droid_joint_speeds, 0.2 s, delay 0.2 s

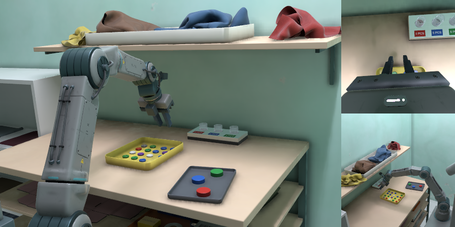R joints -16 25 -4 82 -6 44 15, 697 126 81, 50 1 -87, 2 -100 0, 27. Torso joints 281. Base. Camera -459 -610 451, 83 51 -24, 51 -86 -6

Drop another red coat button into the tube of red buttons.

[-0.37, -0.23, -0.09, 0.53, -0.26, -0.23, 0.56, 0.75, 0.000, 0.000, 0.000, 0.00]
